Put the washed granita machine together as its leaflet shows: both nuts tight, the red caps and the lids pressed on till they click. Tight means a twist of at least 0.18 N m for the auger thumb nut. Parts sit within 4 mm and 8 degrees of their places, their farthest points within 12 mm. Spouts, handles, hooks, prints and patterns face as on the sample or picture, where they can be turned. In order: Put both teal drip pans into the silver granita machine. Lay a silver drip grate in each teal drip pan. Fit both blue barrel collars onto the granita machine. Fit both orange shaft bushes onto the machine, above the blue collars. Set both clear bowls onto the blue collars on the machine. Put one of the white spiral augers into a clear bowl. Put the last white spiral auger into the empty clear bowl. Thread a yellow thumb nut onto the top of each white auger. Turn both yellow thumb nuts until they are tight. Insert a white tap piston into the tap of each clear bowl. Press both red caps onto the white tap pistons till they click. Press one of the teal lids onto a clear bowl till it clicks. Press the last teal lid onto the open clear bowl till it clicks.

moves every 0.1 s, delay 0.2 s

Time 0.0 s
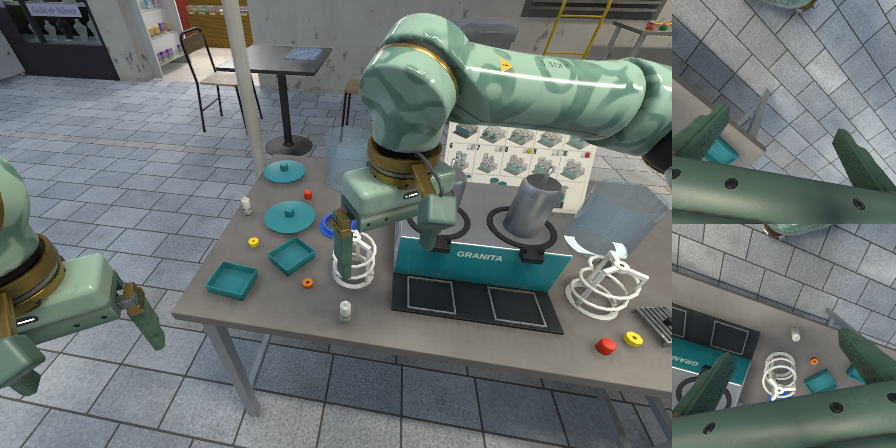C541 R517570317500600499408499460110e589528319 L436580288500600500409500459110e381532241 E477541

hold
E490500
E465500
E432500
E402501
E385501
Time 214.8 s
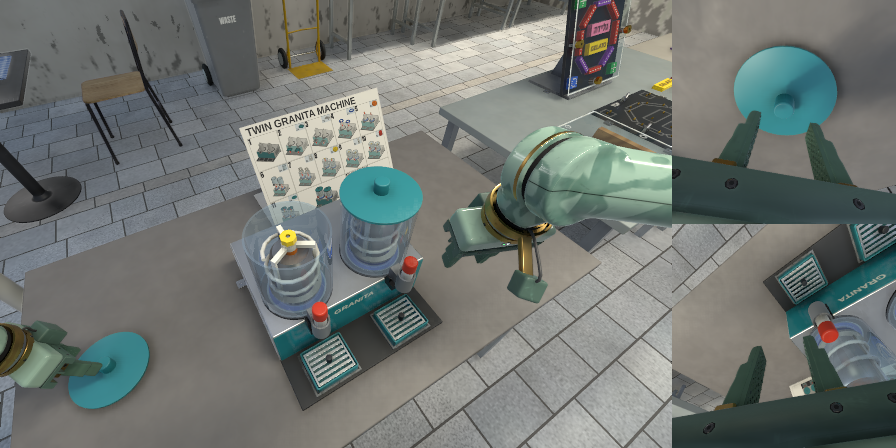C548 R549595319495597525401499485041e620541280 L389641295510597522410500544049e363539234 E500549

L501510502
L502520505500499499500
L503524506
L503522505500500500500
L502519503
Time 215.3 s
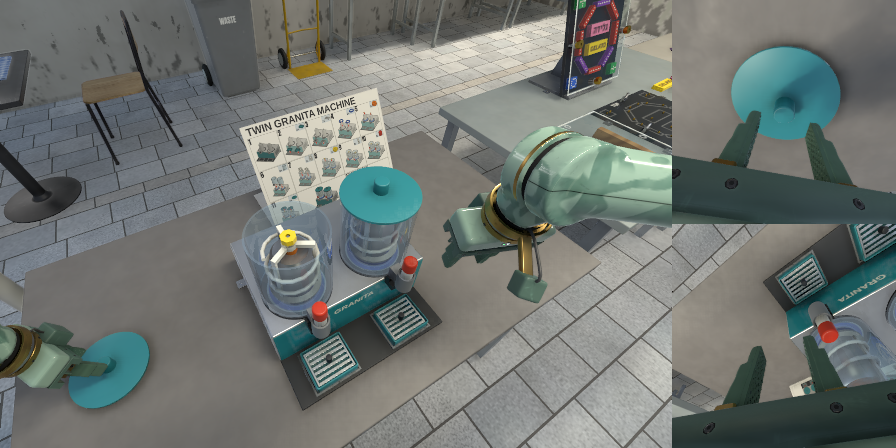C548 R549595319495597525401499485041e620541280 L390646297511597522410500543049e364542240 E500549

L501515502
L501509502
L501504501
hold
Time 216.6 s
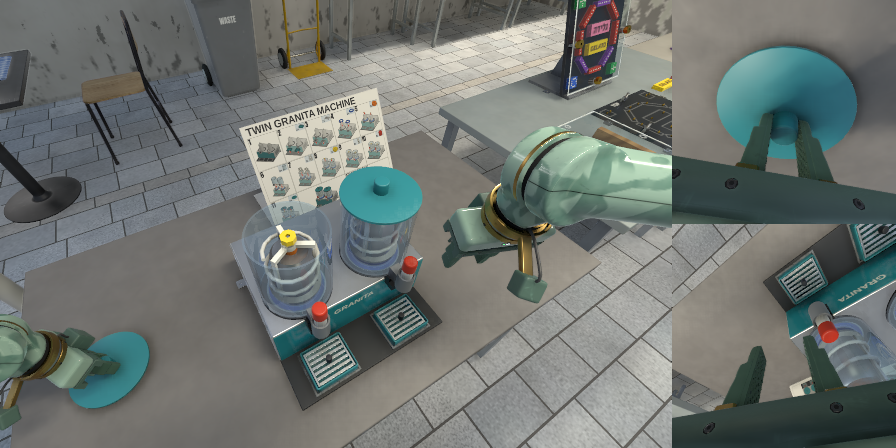C548 R549595319495597524401499485041e620541280 L390653299510597522410500543025e365545245 E500549

L514467514
L523473525500502500500
L531479533500503500500
L533476533500503500500
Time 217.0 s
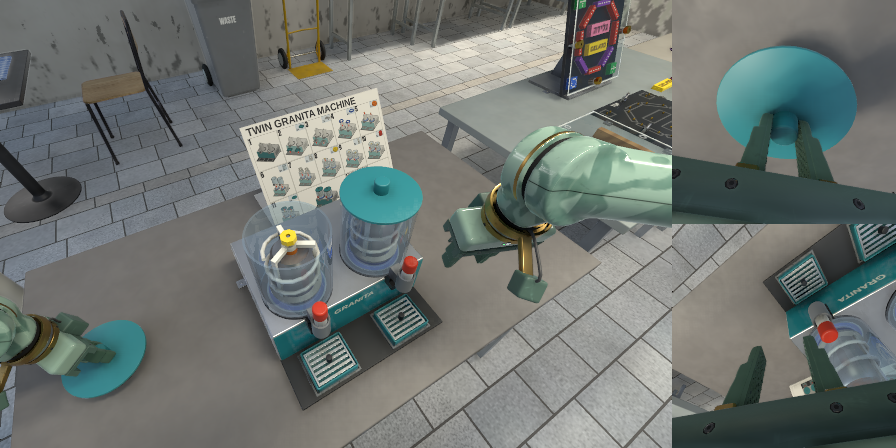C548 R549595319495597525401499485041e620541280 L395642303511597522410500544025e365542244 E500549

L532468529500503499500
L529462523500504499500
L527458520501504500500
L526455518501504500500
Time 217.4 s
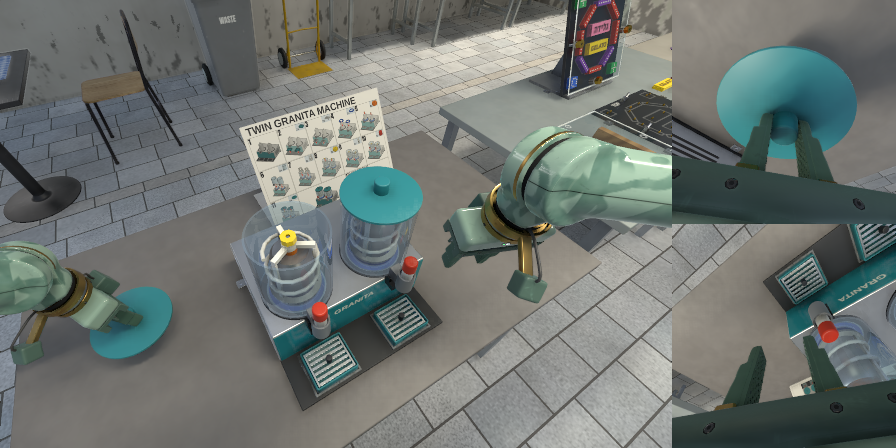C548 R549595319495597525401499485041e620541280 L408630316512597521412501548025e367541253 E500549

L524454516500504500500
L524454514500505500500e506484516
L525453513500505500500
L525453512500504500500
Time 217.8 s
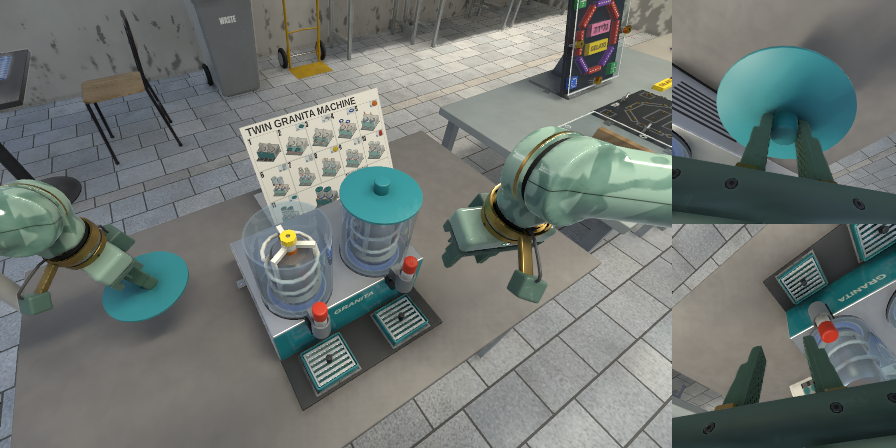C548 R549595319495597525401499485041e620541280 L419611324513597521416500554025e369535259 E500549

L526454511500504500500
L528455510500505500500
L530456508500505500500
L535460505500504500500
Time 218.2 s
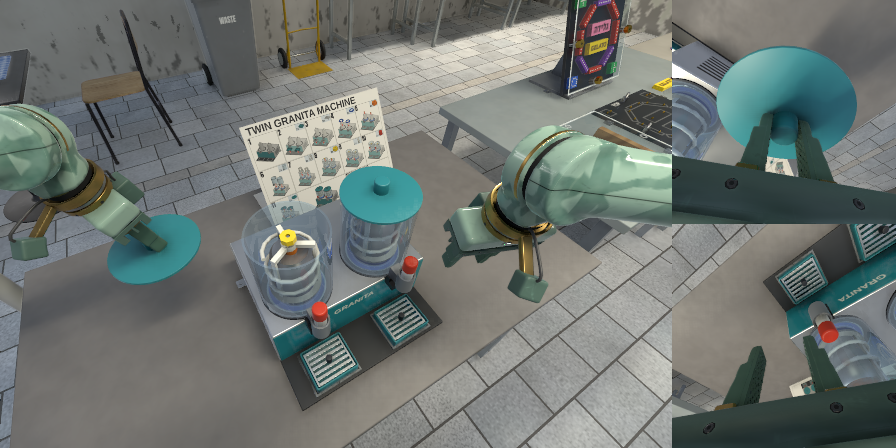C548 R549595319495597525401499485041e620541280 L430591329515597520420500560025e374528267 E500549

L540465502500504499500
L545473500500504499500e524479526
L549480497500504500500e528480526
L552487495500503500500e530483526
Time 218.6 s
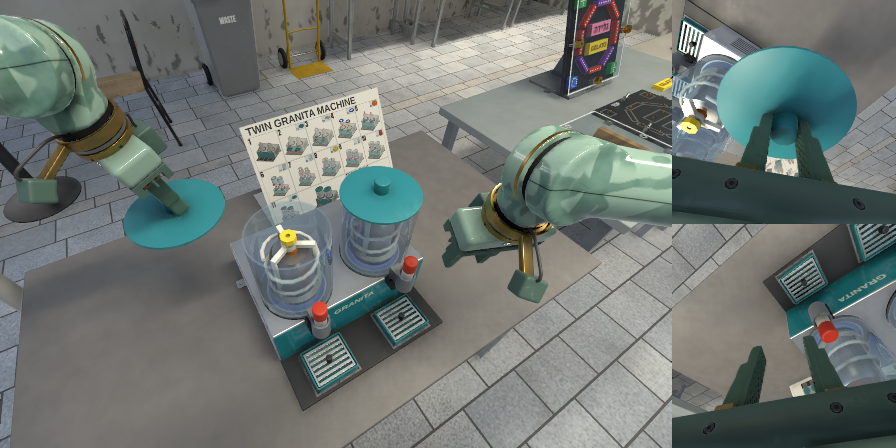C548 R549595319495597525401499485041e620541280 L446574331516597519424500565025e382519277 E500549

L552493494500503499500e533485525
L550498493501503499500e533489523
L544503494501503500500e531496521
L535511495
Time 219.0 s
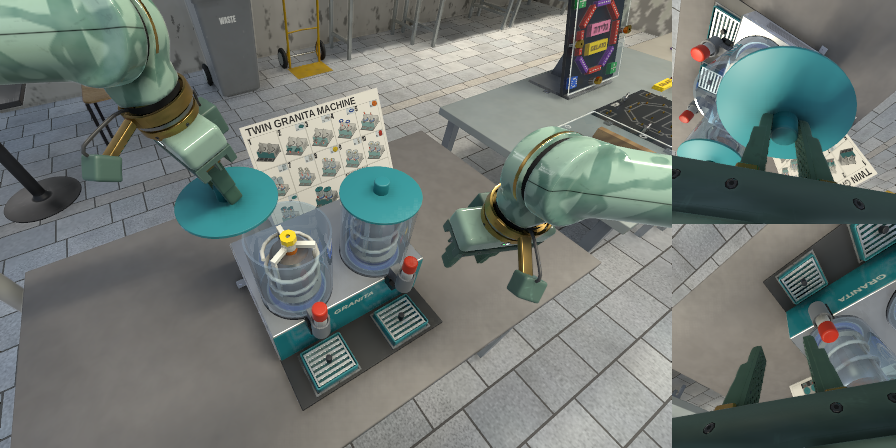C548 R549595319495597525401499485041e620541280 L471570329517597518427500569025e396513289 E500549

L525517496
L513520497
L503519499
L500511499
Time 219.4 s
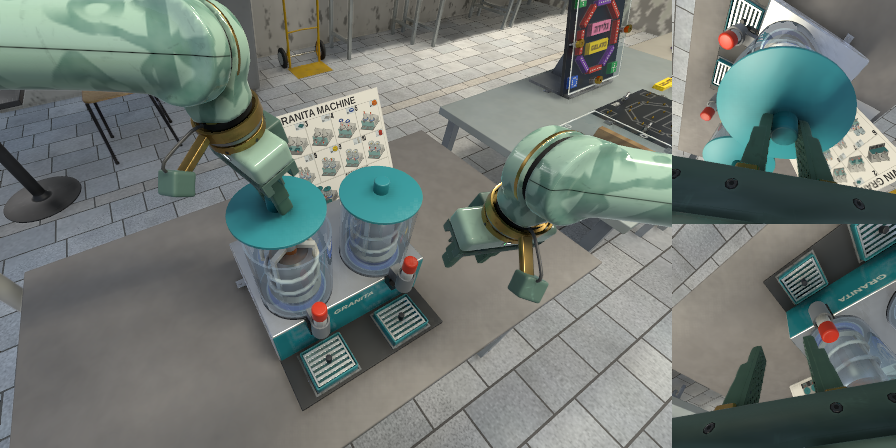C548 R549595319495597525401499485041e620541280 L482576327517597518428499570025e405514295 E500549

L499503500
hold
hold
L500503498
